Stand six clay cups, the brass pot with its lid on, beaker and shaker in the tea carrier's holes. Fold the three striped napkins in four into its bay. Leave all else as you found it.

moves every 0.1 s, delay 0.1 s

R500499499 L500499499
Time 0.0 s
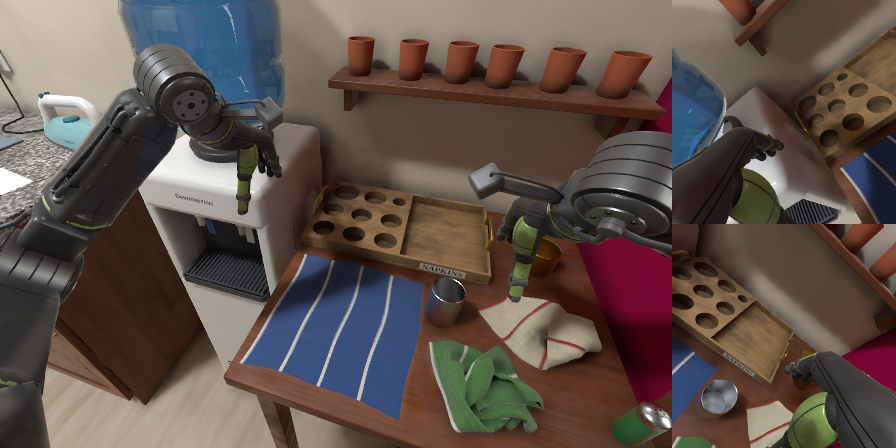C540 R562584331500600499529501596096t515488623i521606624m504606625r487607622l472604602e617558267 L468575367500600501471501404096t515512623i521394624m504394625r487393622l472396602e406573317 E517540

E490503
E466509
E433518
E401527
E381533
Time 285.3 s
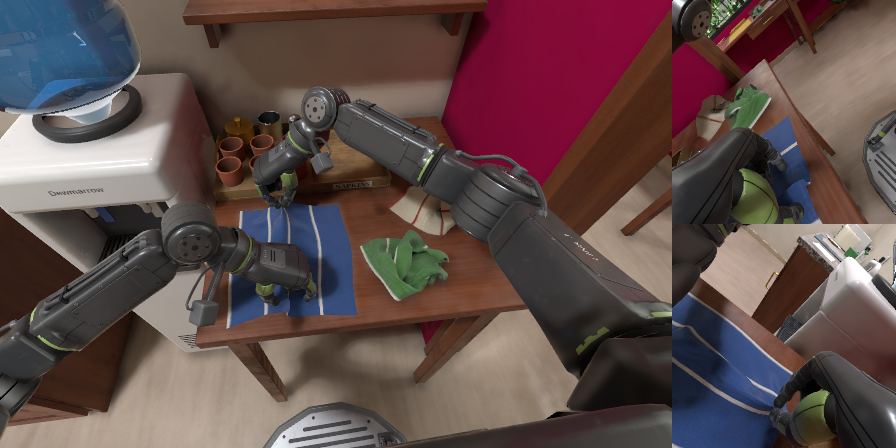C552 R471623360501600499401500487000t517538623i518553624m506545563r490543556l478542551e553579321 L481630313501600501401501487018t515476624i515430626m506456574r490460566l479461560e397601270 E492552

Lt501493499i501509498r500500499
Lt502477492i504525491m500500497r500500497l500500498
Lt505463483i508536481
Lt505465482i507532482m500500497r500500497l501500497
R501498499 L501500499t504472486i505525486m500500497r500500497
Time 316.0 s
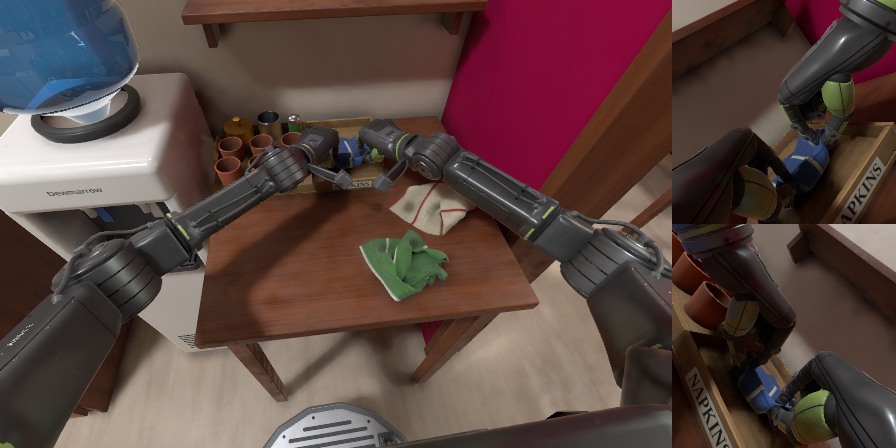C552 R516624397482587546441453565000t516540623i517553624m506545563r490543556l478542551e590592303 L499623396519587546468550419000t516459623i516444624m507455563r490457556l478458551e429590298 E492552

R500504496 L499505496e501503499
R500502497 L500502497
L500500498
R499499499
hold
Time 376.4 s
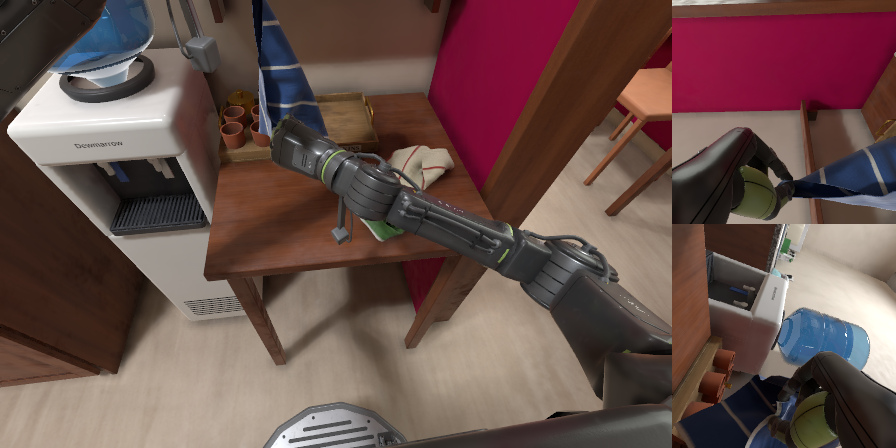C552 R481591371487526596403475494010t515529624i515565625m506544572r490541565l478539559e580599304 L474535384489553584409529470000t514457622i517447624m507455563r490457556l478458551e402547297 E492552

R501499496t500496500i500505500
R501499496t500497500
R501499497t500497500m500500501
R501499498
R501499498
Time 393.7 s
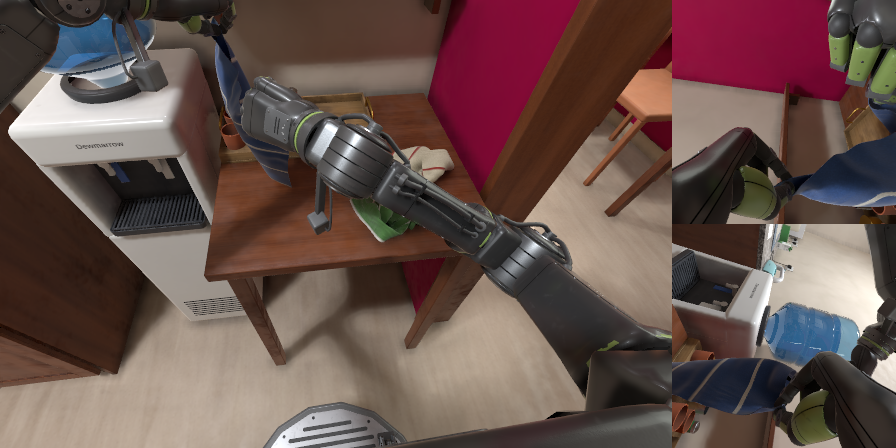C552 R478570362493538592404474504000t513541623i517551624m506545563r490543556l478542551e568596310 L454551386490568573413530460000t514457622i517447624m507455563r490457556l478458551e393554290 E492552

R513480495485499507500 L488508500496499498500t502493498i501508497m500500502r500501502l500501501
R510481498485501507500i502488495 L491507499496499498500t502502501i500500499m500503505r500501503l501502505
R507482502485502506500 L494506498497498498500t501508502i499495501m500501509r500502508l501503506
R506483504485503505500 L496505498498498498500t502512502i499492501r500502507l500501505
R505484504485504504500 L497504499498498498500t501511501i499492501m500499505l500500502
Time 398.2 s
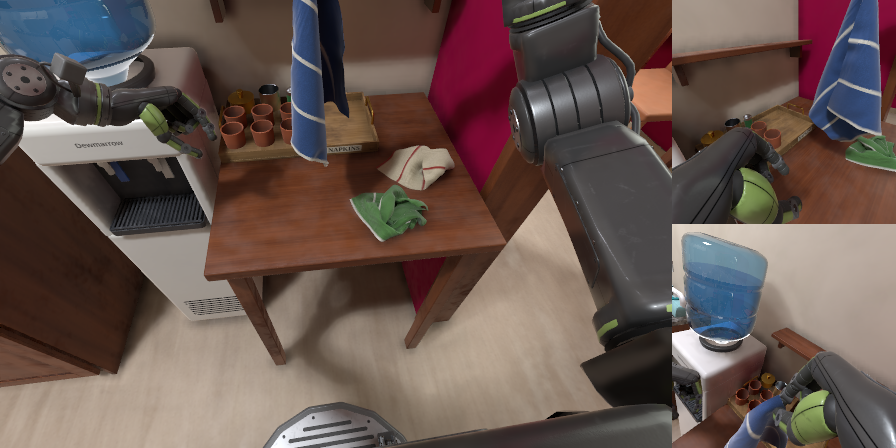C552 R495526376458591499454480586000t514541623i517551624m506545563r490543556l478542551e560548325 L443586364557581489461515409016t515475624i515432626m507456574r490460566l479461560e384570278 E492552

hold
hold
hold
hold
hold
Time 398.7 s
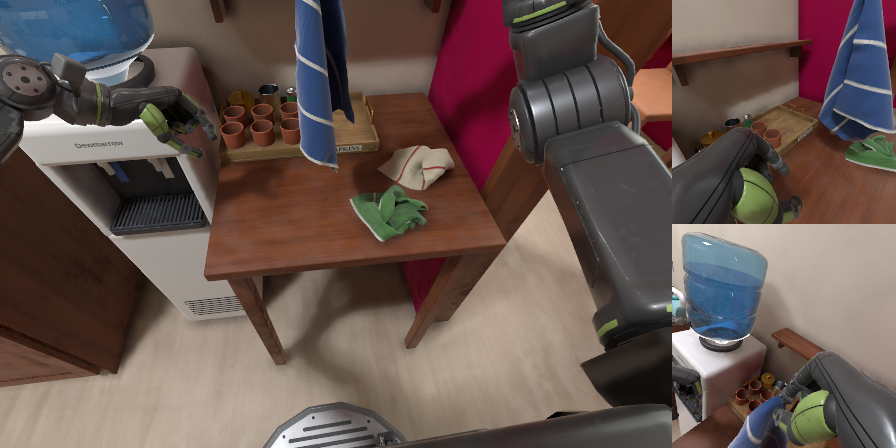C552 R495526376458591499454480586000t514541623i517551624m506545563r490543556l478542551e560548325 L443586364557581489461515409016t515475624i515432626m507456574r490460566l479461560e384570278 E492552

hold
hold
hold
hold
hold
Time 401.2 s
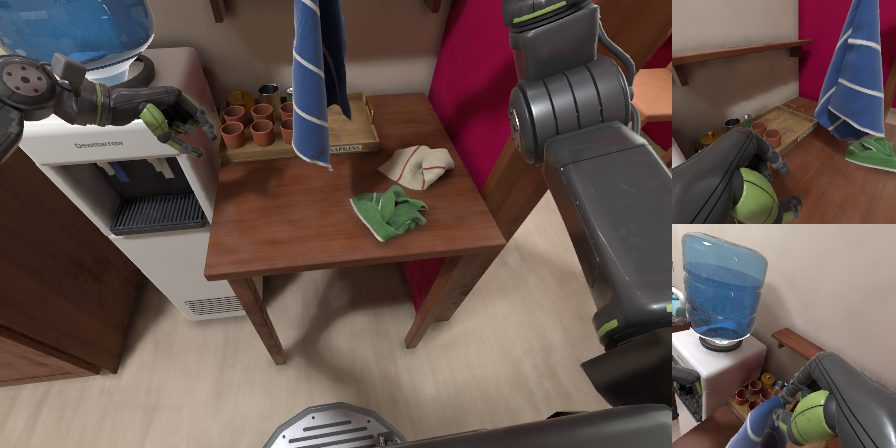C552 R495526376458591499454480586000t514541623i517551624m506545563r490543556l478542551e560548325 L443586364557581489461515409016t515475624i515432626m507456574r490460566l479461560e384570278 E492552

hold
hold
hold
hold
hold
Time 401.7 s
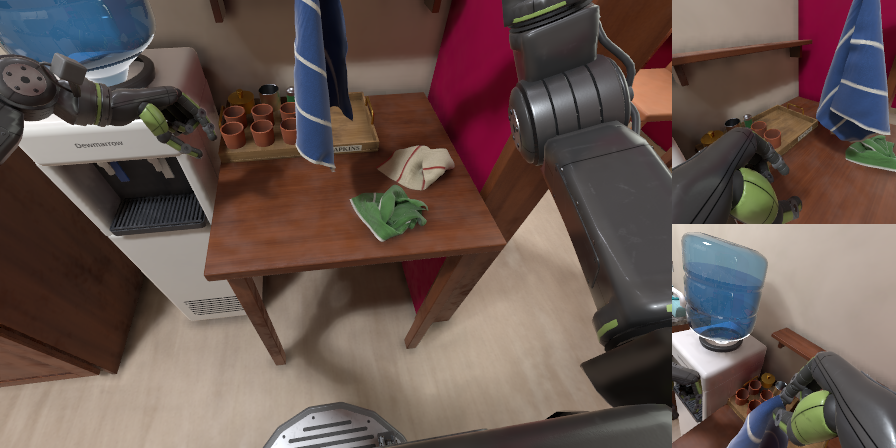C552 R495526376458591499454480586000t514541623i517551624m506545563r490543556l478542551e560548325 L443586364557581489461515409016t515475624i515432626m507456574r490460566l479461560e384570278 E492552

hold
hold
hold
hold
hold
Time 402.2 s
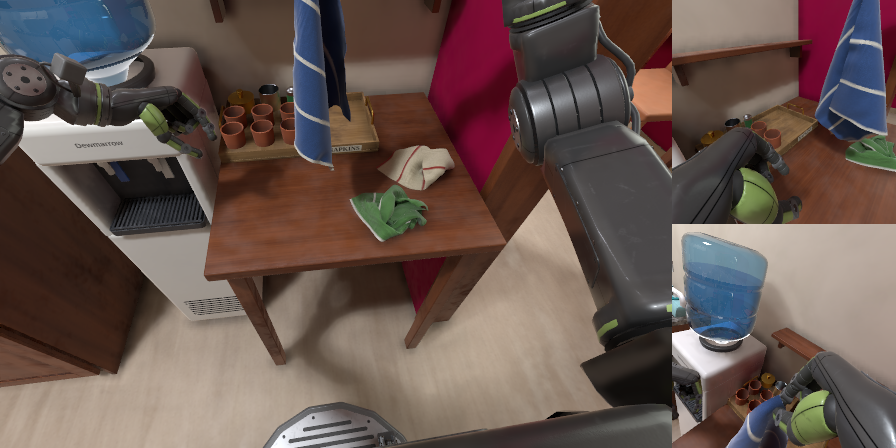C552 R495526376458591499454480586000t514541623i517551624m506545563r490543556l478542551e560548325 L443586364557581489461515409016t515475624i515432626m507456574r490460566l479461560e384570278 E492552

hold
hold
hold
R501498498500499499500
R500498498501497499500
R500499498503495498500
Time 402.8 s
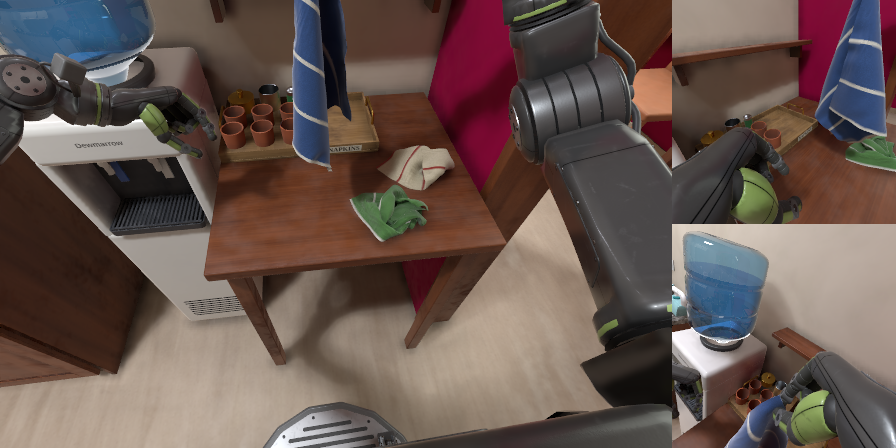C552 R495526376459591499451480585000t514541623i517551624m506545563r490543556l478542551e559547325 L443586364557581489461515409016t515475624i515432626m507456574r490460566l479461560e384570278 E492552

R500500497504493497500
R499500497505490496500
R498499496505489495500
R498499496505489495500
R499499496506488496500
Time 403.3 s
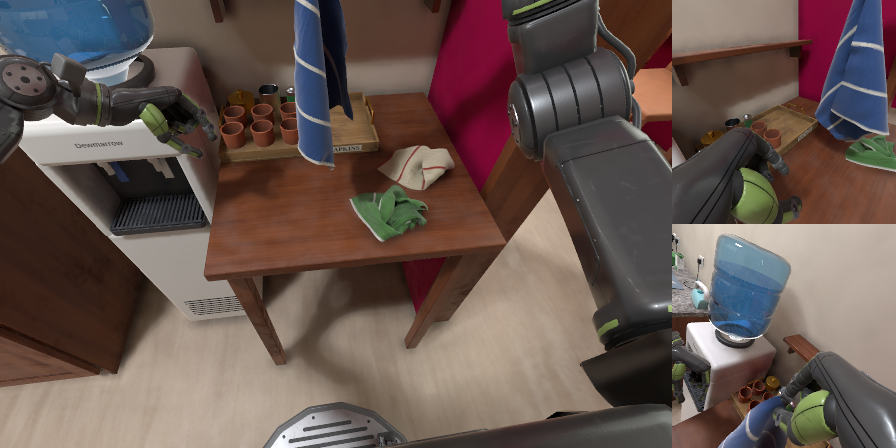C552 R494526375466594500436478574000t514541623i517551624m506545563r490543556l478542551e558546325 L443586364557581489461515409016t515475624i515432626m507456574r490460566l479461560e384570278 E492552

R499499496506488496500
R499499496506489495500e502493499
R498499496505489495500e505490498
R499499496505489496500
R499500496506488496500
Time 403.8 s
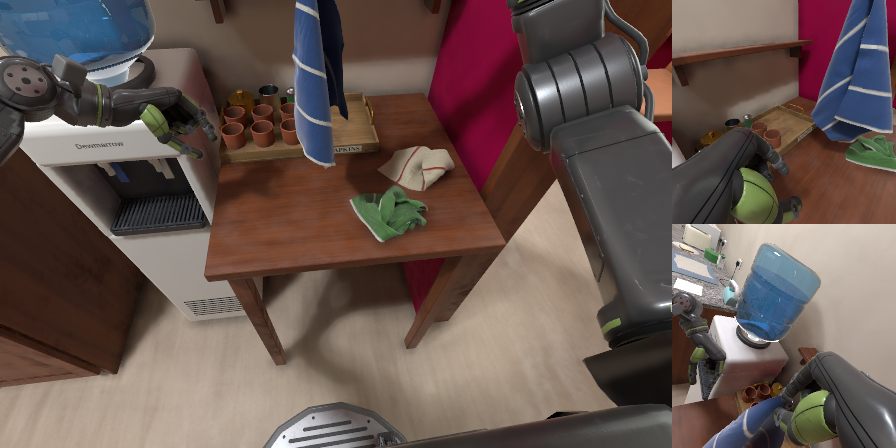C552 R493527374474597503420477556000t513541623i517551624m506545563r490543556l478542551e559542324 L443587364557581489461515409016t515475624i515432626m507456574r490460566l479461560e384570277 E492552

R499500496506488495500
R499499496505489495500e497491499
R498499496505489495500e500489498
R499499496506489496500e500491499
R499499496506488496500
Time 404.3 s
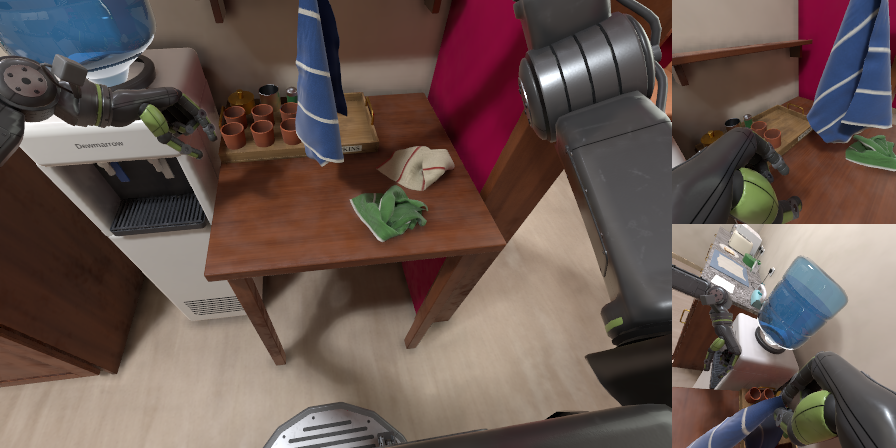C552 R492527372482598509408480535000t513541622i517551624m506545563r490543556l478542551e558538324 L443587364557581489461515409016t515475624i515432626m507456574r490460566l479461560e384570277 E492552

R499499496506488495500
R498500495505489495500
R499500495505489495500t504512496e495492499
R499500496506488495500e498490498
R499499496506488496500e498490498
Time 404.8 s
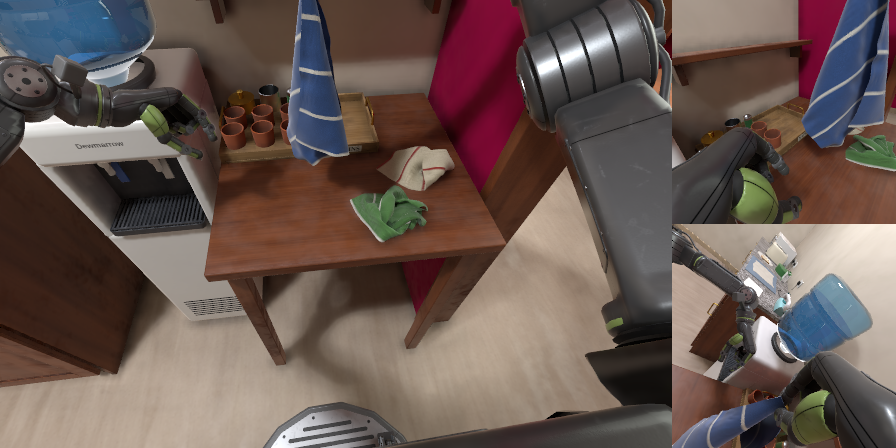C552 R491528371488598516402486512000t512542622i517551624m506545563r490543556l478542551e556535323 L443587364557581489461515409016t515475624i515432626m507456574r490460566l479461560e384570277 E492552

R500499496505489496500 L501499499
R500500495505489495500
R499500495506489495500
R498500495506488495500t505512496
R499499495506488495500e497490497
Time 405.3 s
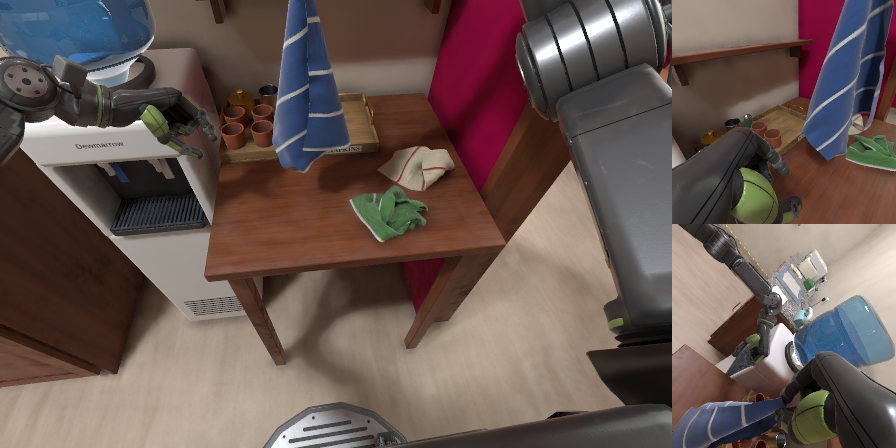C552 R490528369493597524401495489000t512542622i517551624m506545563r490543556l478542551e553531322 L443587364557581489461515409016t515475624i515432626m507456574r490460566l479461560e384570277 E492552

R500500496505489495500e498491496
R500500496505489496500i502487494e495493498
R499500495505488496500
R499499495506489495500
R500500496505490495500e497491496
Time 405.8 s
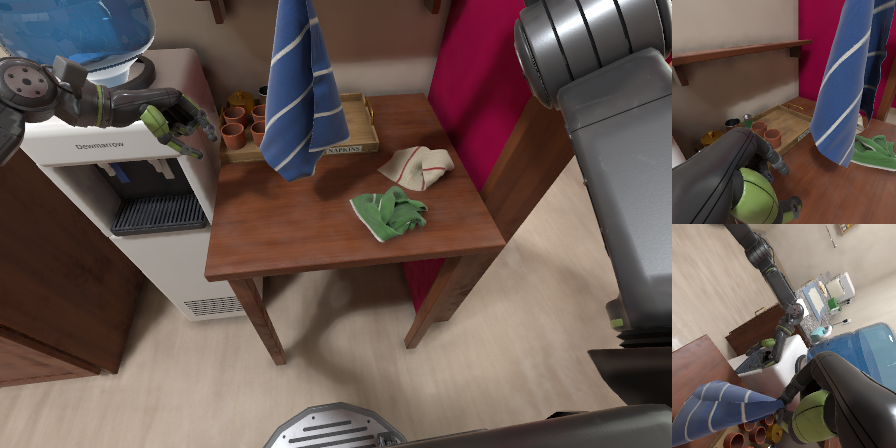C552 R488529368495594533405506468000t511543622i517551624m506545563r490543556l478542551e551528321 L443587364557581489461515409016t515475624i515432626m507456574r490460566l479461560e384570277 E492552

R500500497504491496500
R501499497503494498500
R501499497502496499500
hold
hold
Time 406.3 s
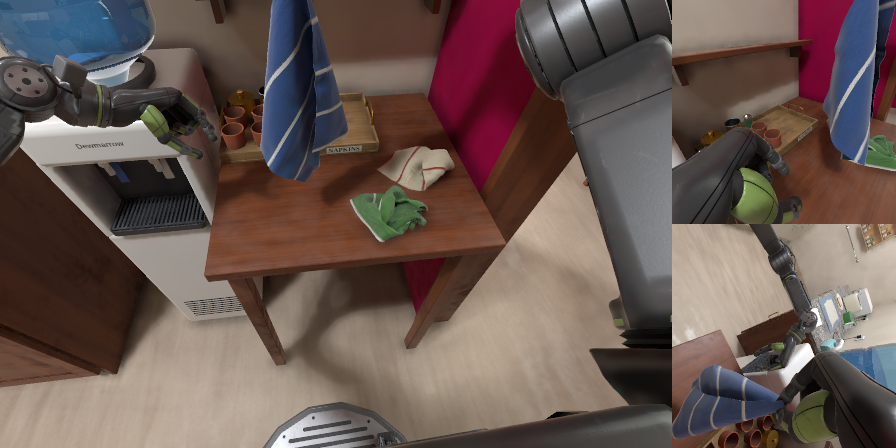C552 R488529367495593537409511459000t511543622i517551624m506545563r490543556l478542551e551525320 L443587365557581489461515409016t515475624i515432626m507456574r490460566l479461560e384570278 E492552

hold
hold
hold
R502499498
hold
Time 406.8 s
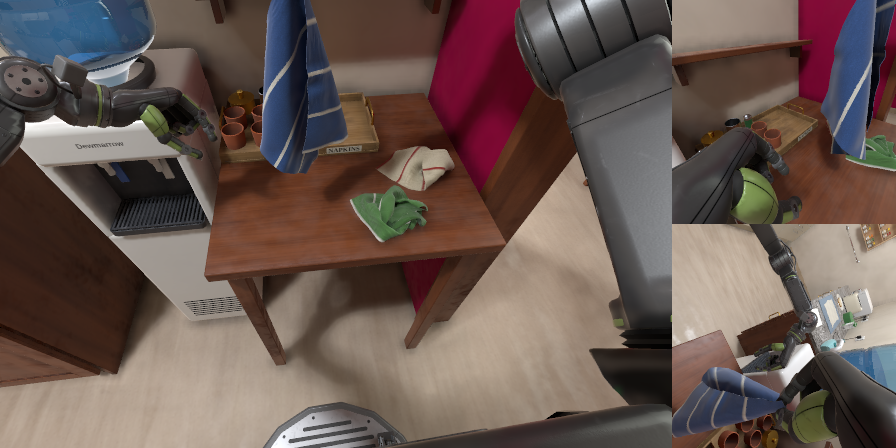C552 R488529367495593537409511459000t511543622i517551624m506545563r490543556l478542551e551525320 L443587365557581489461515409016t515475624i515432626m507456574r490460566l479461560e384570278 E492552

hold
hold
hold
hold
hold
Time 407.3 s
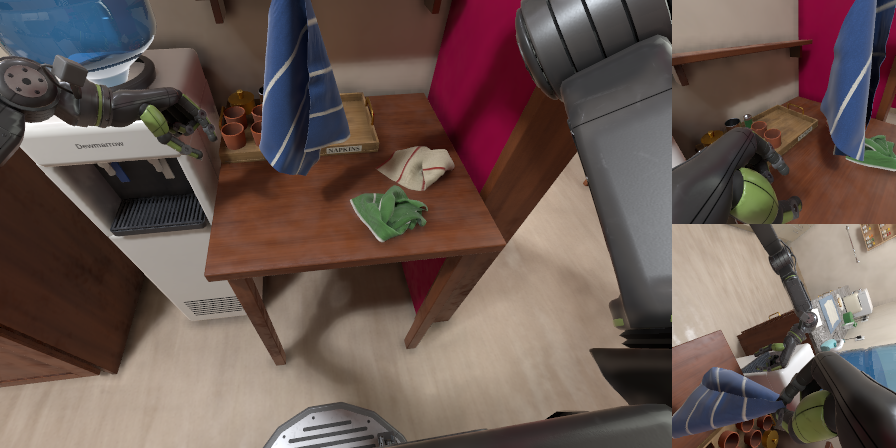C552 R488529367495593536409511459000t511543622i517551624m506545563r490543556l478542551e551526320 L443587365557581489461515409016t515475624i515432626m507456574r490460566l479461560e384570277 E492552

hold
hold
hold
hold
hold
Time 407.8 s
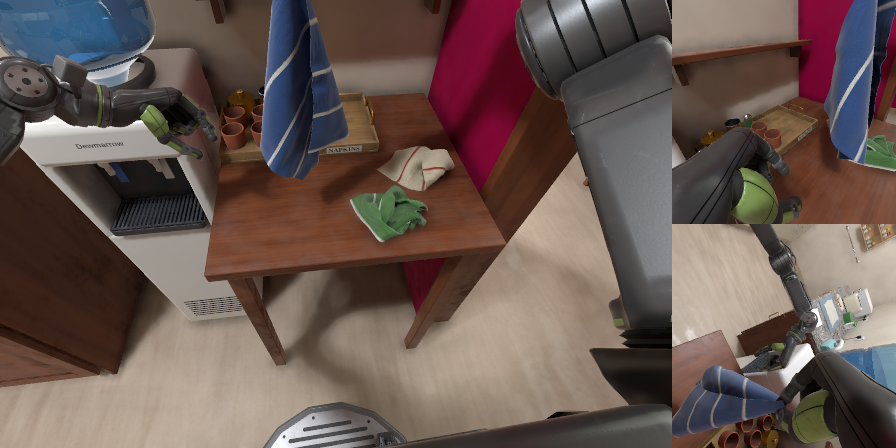C552 R488529367495593536409511459000t511543622i517551624m506545563r490543556l478542551e551526320 L443587365557581489461515409016t515475624i515432626m507456574r490460566l479461560e384570277 E492552

hold
hold
hold
hold
hold
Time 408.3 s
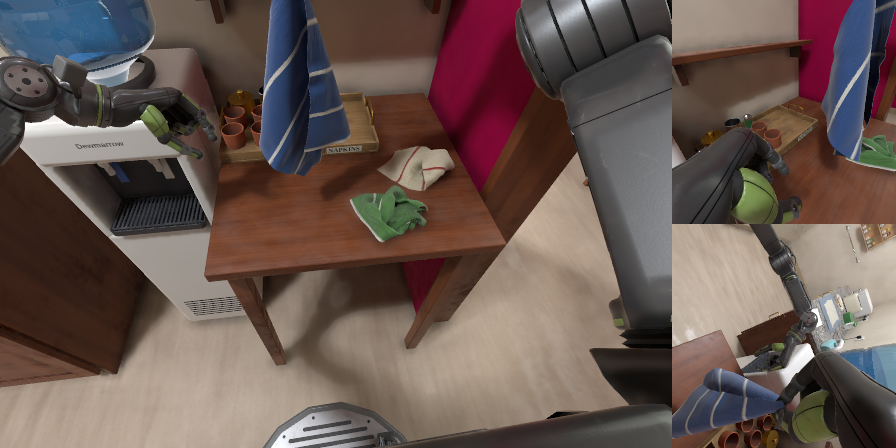C552 R488529367495593536409511459000t511543622i517551624m506545563r490543556l478542551e551526320 L443587365557581489461515409016t515475624i515432626m507456574r490460566l479461560e384570277 E492552

hold
hold
hold
hold
hold
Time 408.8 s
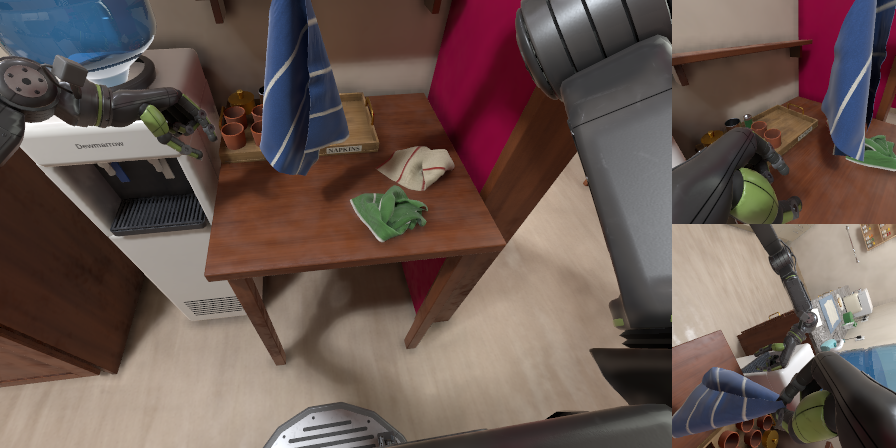C552 R488529367495593536409511459000t511543622i517551624m506545563r490543556l478542551e551526320 L443587365557581489461515409016t515475624i515432626m507456574r490460566l479461560e384570277 E492552

hold
hold
hold
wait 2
Rt505510496i502488495 L502498498500498499500
Rt505509497i502489496 L504496496499496498500
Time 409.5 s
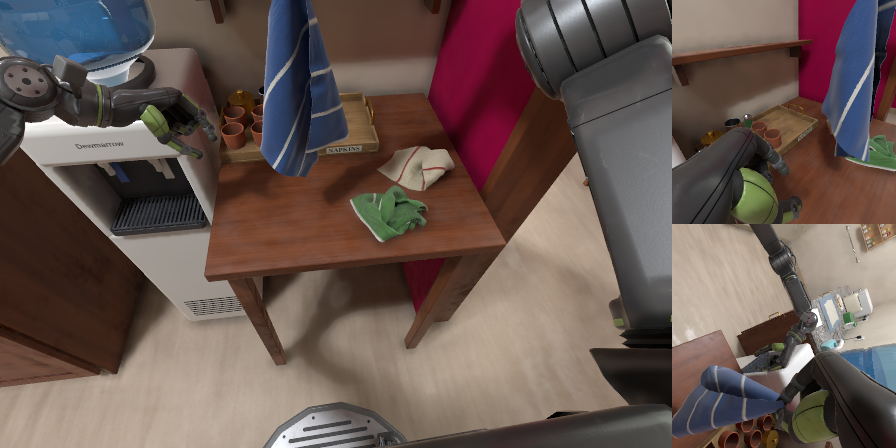C552 R488529367495593536409511459000t511543622i517551624m506545563r490543556l478542551e551526320 L443587364558581490462515409016t515475624i515432626m507456574r490460566l479461560e384570277 E492552

L506495492498493497500
Ri502490496 L509494490498491495500
L510492488497488494500
L511491486496486493500t500499500
Rt505509497 L512491486496486493500
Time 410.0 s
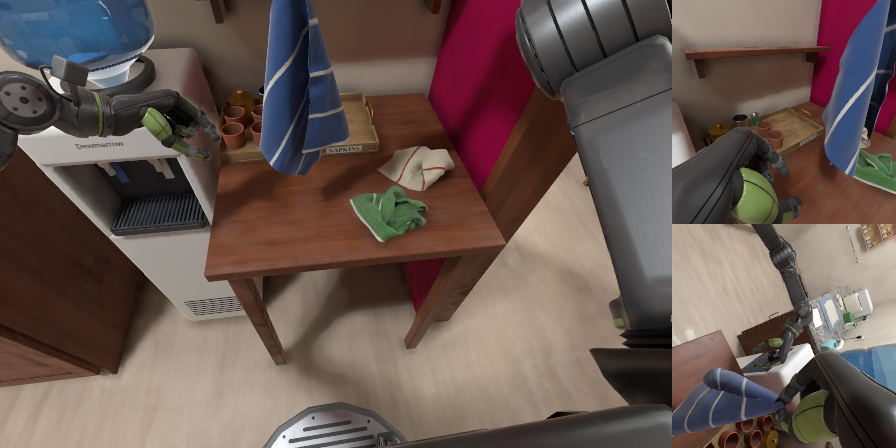C552 R488529367495593536409511459000t511542622i518551624m506545563r490543556l478542551e551526320 L447584360566575498482513403016t515475624i515432626m507456574r490460566l479461560e379570270 E492552

L513492486496486493500i500501500
L513491486497485492500
L513491485497485492500
L513492485496486492500
L513492485496486492500t500499500
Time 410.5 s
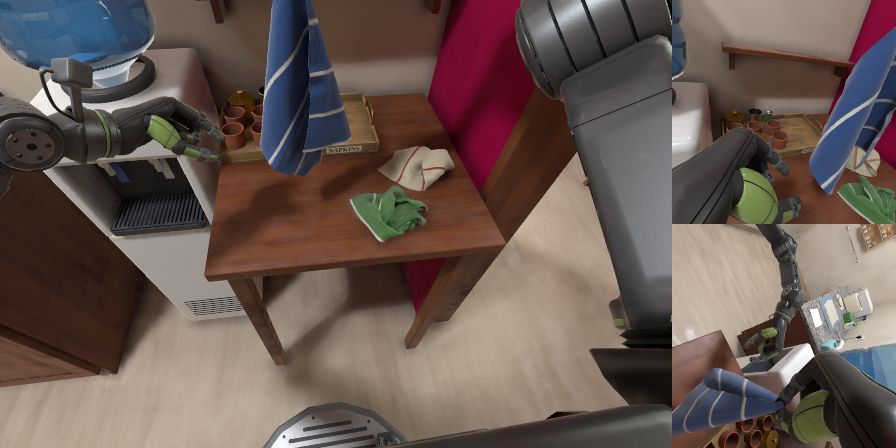C552 R488529367495593536409511459000t511542622i518551624m506545563r490543556l478542551e551526321 L454579353575565513510508401015t515474624i515433626m507456574r490460566l479461560e375568263 E492552

L514492486496486493500
L516493488497486493500
L518495490498485493500
L521498492499485493500
L523499496501485494500
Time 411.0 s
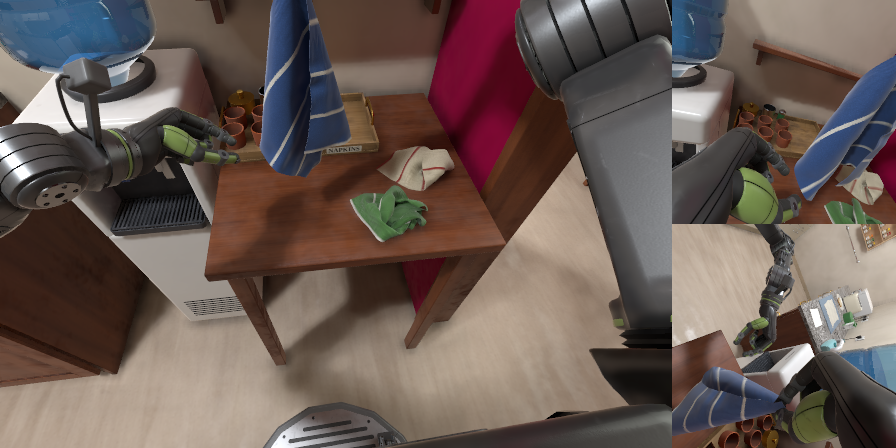C552 R488529367495593536409511459000t511542622i518551624m506545563r490543556l478542551e551526321 L462577348577556531536501407014t515473624i515433626m507456574r490460566l479461560e376572264 E492552

L525501498503485495500i500501499
L527501499503484495500e524524527
L527501499503484495500e530522530
L525501500503486496500t500499500
L523503502503488496500i500499500
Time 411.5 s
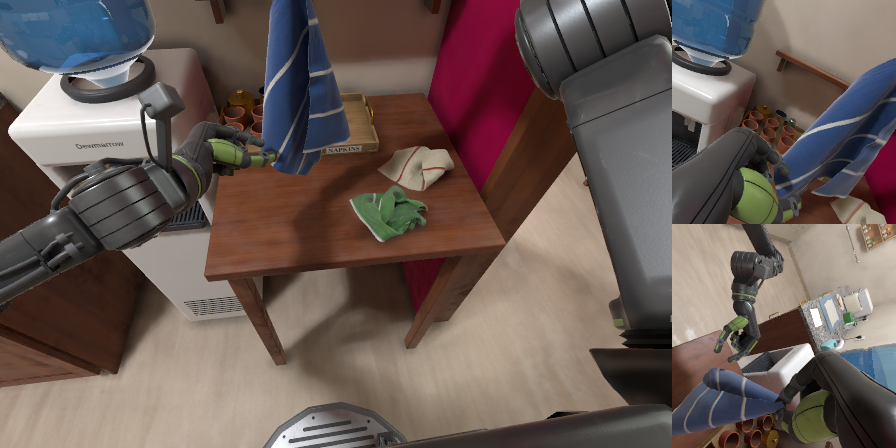C552 R488529367495593536409511459000t511542622i518551624m506545563r490543556l478542551e550525320 L475577348570546554561501421013t515473624i516434625m507456574r490460566l479461560e390584278 E492552

L520505506502491497500t500495499i500503500m500500499r500500499l500500499
L516505509501494498500t500499500i500498500m499500500r499500500l500500499
L512505511t500495499i500503499m500500499r500500499
L508505511t499502500i499500500m500500501r500500501l500500501
L505504507
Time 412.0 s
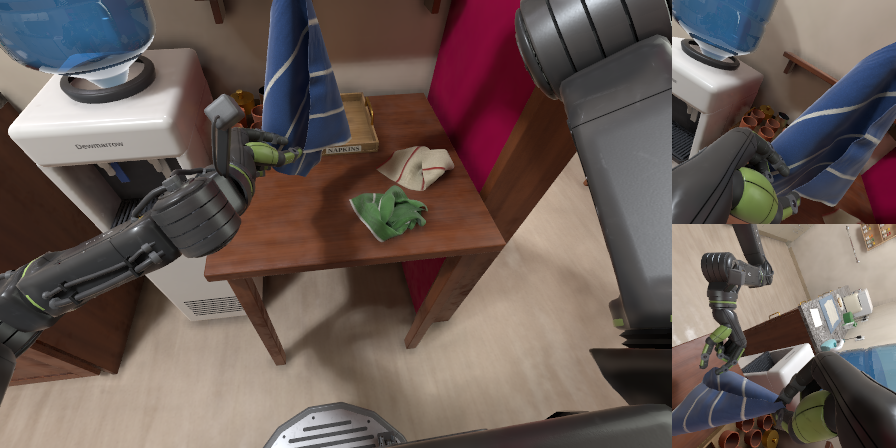C552 R488529367495593536409511459000t511542622i518551624m506545563r490543556l478542551e550525320 L482580354566542562568499427008t515469624i515435625m506456574r490460566l479461559e401590285 E492552

L504502504t500503501
hold
hold
L500499499
hold
